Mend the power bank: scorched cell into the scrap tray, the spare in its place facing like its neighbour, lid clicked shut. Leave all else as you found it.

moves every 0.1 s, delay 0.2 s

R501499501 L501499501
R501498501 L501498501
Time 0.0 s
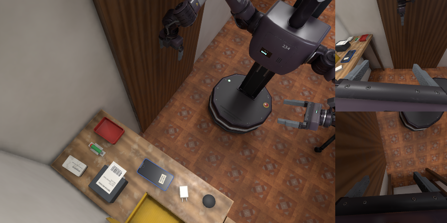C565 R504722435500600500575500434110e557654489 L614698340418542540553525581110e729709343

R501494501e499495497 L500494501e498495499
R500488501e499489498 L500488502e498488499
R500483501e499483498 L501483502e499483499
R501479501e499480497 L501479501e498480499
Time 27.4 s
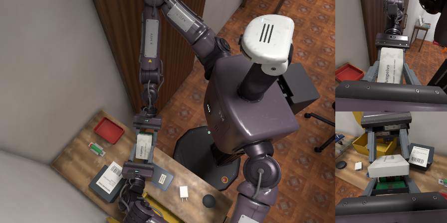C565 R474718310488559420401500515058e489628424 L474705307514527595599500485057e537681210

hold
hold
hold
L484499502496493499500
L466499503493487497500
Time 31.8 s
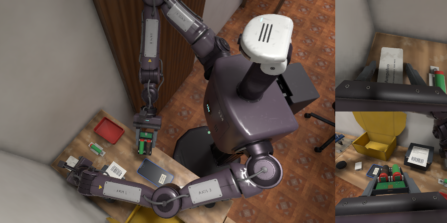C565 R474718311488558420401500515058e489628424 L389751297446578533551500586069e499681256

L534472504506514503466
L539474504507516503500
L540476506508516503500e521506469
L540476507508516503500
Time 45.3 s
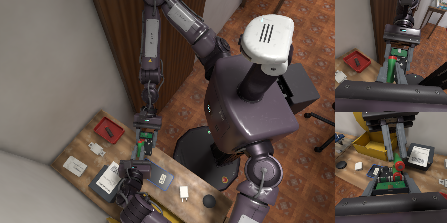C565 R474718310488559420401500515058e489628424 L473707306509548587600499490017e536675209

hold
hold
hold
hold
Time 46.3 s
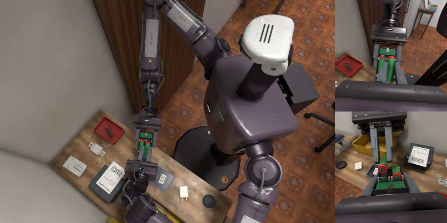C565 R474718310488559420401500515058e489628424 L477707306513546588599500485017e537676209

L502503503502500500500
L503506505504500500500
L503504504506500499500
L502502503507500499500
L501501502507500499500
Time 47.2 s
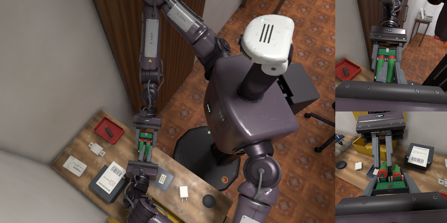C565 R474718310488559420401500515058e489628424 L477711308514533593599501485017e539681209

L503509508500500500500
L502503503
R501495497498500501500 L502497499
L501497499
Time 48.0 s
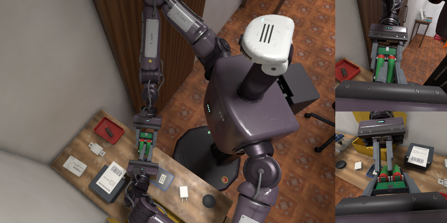C565 R474718310488559420401499515058e489628424 L478712309514533593599500485017e538681210

hold
hold
hold
L501498500
L500490494
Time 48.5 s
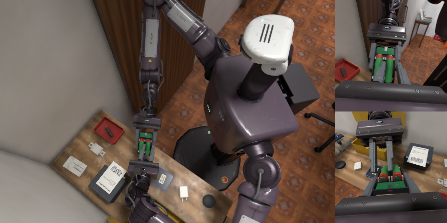C565 R474718310488559420401499515058e489628424 L478712309514533593599501485021e539681209

L496482488499499500540
L482483490497493499540
L469491497494487497540
L463497502493484496540
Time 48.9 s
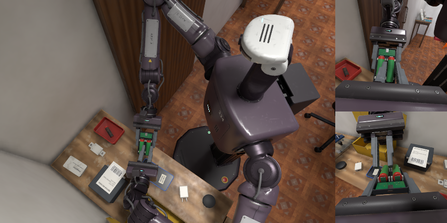C565 R474717310487558420401499515058e489629424 L476707306512534593599500487021e539679209

L462501502493484496540
L461505500492484497534
L461509498492484497500
L462515496493483496500
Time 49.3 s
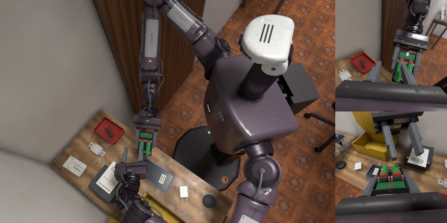C565 R474718310487558420401499515058e489629424 L459707306493544590599494511062e533679211

L462519493493483496500
L461522491492484497500
L461524491492484497500
L462525491492484497500
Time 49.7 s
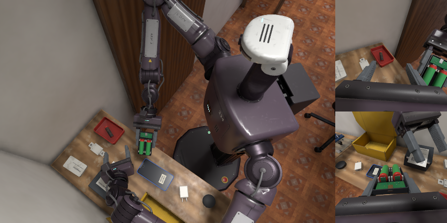C565 R474718310487558420401499515058e489629424 L441714304474554580593491536074e526680216

L462525490492484497500
L462524490492483497500
L462524490492483496500
L462524489492484496500
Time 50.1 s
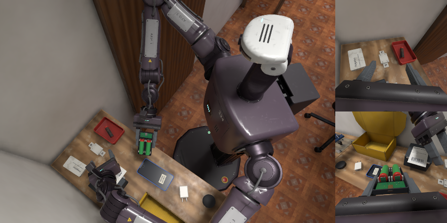C565 R474718310487558420401499515058e489628424 L423726300460565565581492558074e518681223

L463524489492484497500
L467523490493485498500
L471520491493487498500
L477515492494489498500
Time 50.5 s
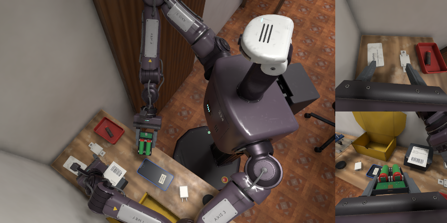C565 R474718310487558420401499515058e489628424 L406737296450574546564495577074e508681235

L483510494496491498500
L492506497
L499501499
hold
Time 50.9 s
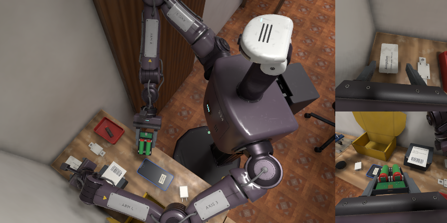C565 R474718310487558420401499515058e489628425 L396743293447578532551499586074e503680244

hold
hold
L491513506
L482525510
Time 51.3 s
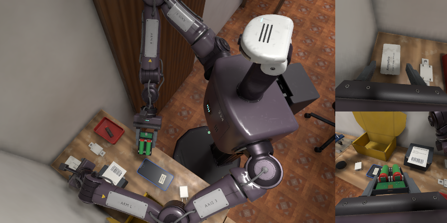C565 R474718310487558420401499515058e489628425 L396743293447578532551500586074e503680244

L485523510
L491515507
L497507503
hold
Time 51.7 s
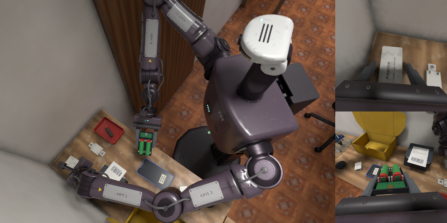C565 R474718311487558420401499515058e489628424 L389752297447578532551499586074e498681259

hold
L503499499500500500460
L502499500500500500460
L502499500500500501460
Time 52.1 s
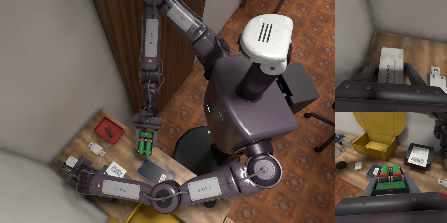C565 R474718310487558420401499515058e489628425 L388753297447578532551500586074e497681260

hold
hold
L503498500500500500460
L503498500500500500490
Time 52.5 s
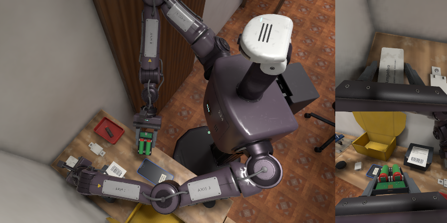C565 R474718311488558420401499515058e489628425 L388753297446578532551500586058e498681260

L503498500500500500490
L503499500500500500490
hold
hold
hold
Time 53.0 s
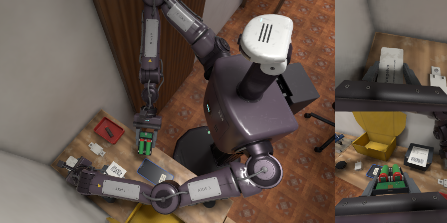C565 R474718311487558420401499515058e489628425 L388753297447578532551500586057e497681260

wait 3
L504498499
hold
L504498499
hold
hold
L504487499
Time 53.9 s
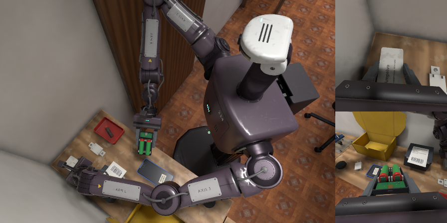C565 R474718310487558420401499515058e489628425 L389753297447578532551500586057e498681259

L508474501501502501500
L519470504504507502500
L531471507507512503500
R502499499 L537473508508515504500
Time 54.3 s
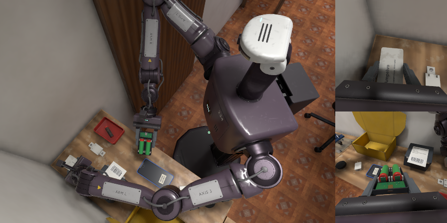C565 R474718311488558420401499515058e489629425 L391746298447577534554499584057e500680249

L539474509509517504500
L539476510509517504500
L539476511509517504500
L540476511509517504500
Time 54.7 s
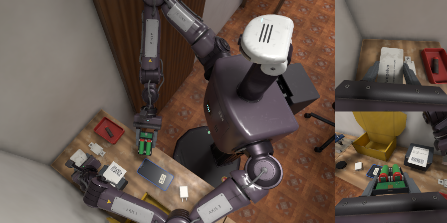C565 R474718310488558420401499515058e489629425 L406734301452569555571494570057e510681232

L540475510509517504500
L540475509509517504500
L540476509509517504500
L540476510509517504500
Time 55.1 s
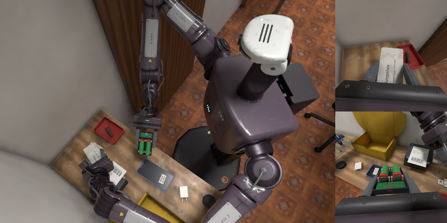C565 R474718310488558420401499515058e489629425 L424724305464558573587491549057e519681223

L541476509509517504500
L542477508509517504500
L544479507509517504500
L546483505509517504500
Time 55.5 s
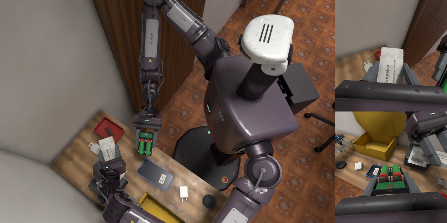C565 R474718310488558420401499515058e489629425 L441713308482546587597492525057e526681217

L548488502509517504500e515505493
L547494500508515503500
L543498498507513503500
L534499498505510503500
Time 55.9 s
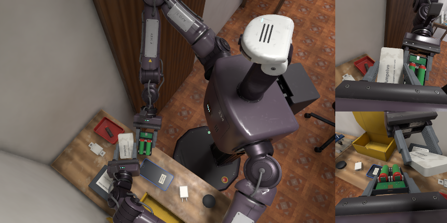C565 R474718310488558420401499515058e489629425 L461707310502533594600497499057e533682212

L524500499504507501500
L512500500
hold
L501499501500501501500
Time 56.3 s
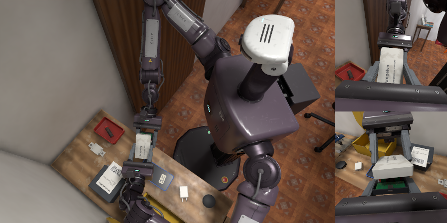C565 R474718310487558420401499515058e489629424 L474707308513527595599500486057e538682210

hold
L502499500500500500500
L502500501
L501504503
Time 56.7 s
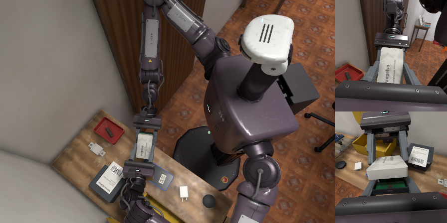C565 R474718310488558420401499515058e489629424 L474707309514527595599501485057e538682210

L500509506501500500500
L500509507
L501507506
L502506506500499500500
